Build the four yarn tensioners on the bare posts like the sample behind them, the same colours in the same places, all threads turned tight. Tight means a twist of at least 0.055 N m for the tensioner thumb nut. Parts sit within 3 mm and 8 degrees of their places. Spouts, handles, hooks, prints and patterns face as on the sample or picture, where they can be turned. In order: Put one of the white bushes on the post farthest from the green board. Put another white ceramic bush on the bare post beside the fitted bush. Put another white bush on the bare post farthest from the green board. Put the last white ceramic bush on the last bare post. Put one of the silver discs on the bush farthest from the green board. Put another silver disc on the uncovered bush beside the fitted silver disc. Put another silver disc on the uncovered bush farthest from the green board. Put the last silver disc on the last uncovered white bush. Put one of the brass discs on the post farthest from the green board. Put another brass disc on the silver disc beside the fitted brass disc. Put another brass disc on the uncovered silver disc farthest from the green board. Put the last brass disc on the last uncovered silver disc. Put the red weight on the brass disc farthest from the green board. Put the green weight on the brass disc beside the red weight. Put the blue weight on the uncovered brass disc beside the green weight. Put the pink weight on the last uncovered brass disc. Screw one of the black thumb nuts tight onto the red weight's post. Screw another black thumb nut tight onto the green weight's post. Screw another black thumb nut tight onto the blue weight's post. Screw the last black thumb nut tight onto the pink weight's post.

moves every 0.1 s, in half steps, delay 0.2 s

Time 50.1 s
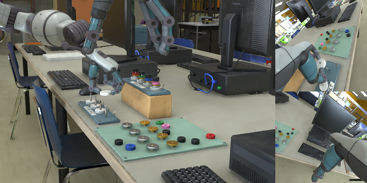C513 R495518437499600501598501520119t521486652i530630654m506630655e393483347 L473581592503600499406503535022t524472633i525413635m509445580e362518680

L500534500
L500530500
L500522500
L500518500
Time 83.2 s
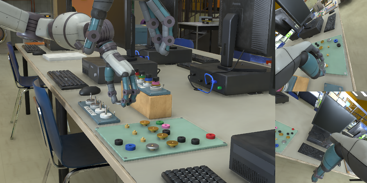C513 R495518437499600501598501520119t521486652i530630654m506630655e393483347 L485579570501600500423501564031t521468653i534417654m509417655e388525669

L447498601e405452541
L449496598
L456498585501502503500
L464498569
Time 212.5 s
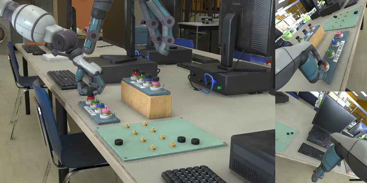C513 R495518437499600501598501520119t521486652i530630654m506630655e393483347 L454592640503600499405503531008t528462633i526422635m509445580e329492686

Lt498496499i501505498
L498498499t501500500i500501500
Lt500501500i500499500
L498496499m500501500
L498488499t499501499i500499499
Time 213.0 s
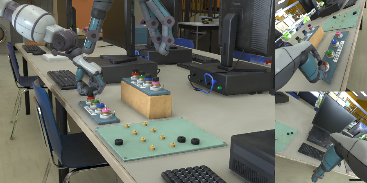C513 R495518437499600501598501520119t521486652i530630654m506630655e393483347 L453592640503600499405503531009t529462633i526421636m509444579e329492686

L501474498t499501499
L504458489500498500500t500505500i500496499m500500501
L508450473500494500500t498504501m500501507
L517462439500492500500t497504501m500500507
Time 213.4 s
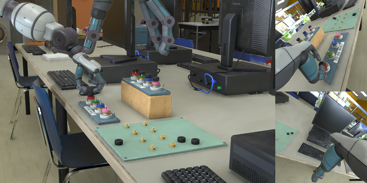C513 R495518437499600501598501520119t521486652i530630654m506630655e393483347 L454587639503600499405503531012t528464632i526419635m509445579e328491686

L529480409500492500500m500500508
L534496391500490500500t498501500m500500507e573524504
L536502388500490500500m500500506e590528499
L536502388500490500500t499500500m500500504e593532496
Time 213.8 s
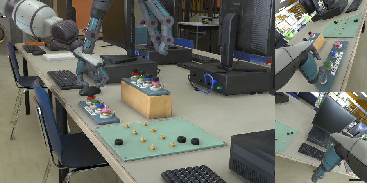C513 R495518437499600501598501520119t521486652i530630654m506630655e393483347 L457582625503600499404503526017t525468633i526415635m509446587e333493686

L532506387500490500500e600540488
L534506388501490498500e603546483
L534504388501490498500e606548476
L534504388500490500500e610548469
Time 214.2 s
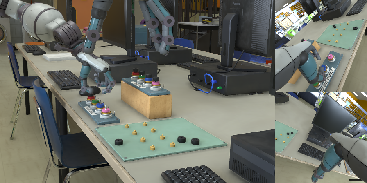C513 R495518437499600500598501520119t521486652i530630654m506630655e393483347 L465583602503600499402503519017t524468633i526415635m509446592e352500685

L534504388500490500500e612550461
L534504388500490500500e615548451
L534504388501490498500e615546444
L534504388501490498500e613546434
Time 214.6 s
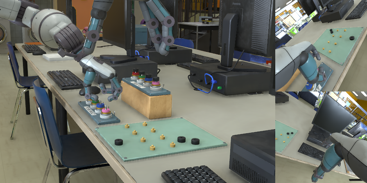C513 R495518437499600500598501520119t521486652i530630654m506630655e393484347 L472584578503600499401503511017t524468633i526415635m509446592e376510678

L532506387500490500500e610546428
L534504388500490500500e606544419
L533504390501490498500e600542413
L533508390501490498500e594540408
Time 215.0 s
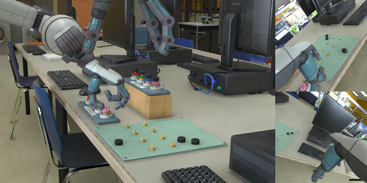C513 R495518437499600500598501520119t521486652i530630654m506630655e393484347 L479585552503600499400503503017t524468633i526415635m509446592e405522660

L531518394500490500500e584540405
L526530414500490500500e563538418
L517538439501492498500e539536437
L509538466501492498500e517530461
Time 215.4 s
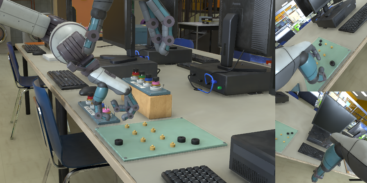C513 R495518437499600500598501520119t521486652i530630654m506630655e393484347 L485587532503600500400503496017t524468633i526415635m509446592e420528645

L503530486499494497500e504522480
L499520497498496499500
L500512500
hold
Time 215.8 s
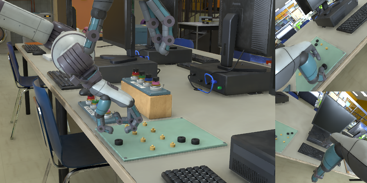C513 R495518437499600501598501520119t521486652i530630654m506630655e393483347 L487594526503600500400503491017t524468633i526415635m509446592e425534635

hold
hold
L500514500
L502528501
L499534502
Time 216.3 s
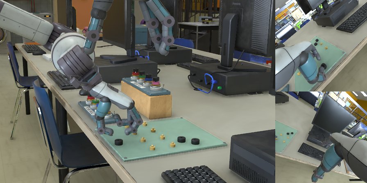C513 R495518437499600501598501520119t521486652i530630654m506630655e393484347 L487595526503600500401503490017t524468633i526415635m509446592e425535635

L500530500
L502522501
L500512500
L500504500
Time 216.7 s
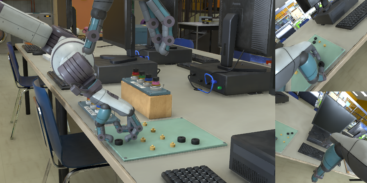C513 R495518437499600501598501520119t521486652i530630654m506630655e393484347 L487601526503600500401503491017t524468633i526415635m509446592e423538635

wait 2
Lt500497500i500503500
Lt500495500i500505500
hold
Li501505500
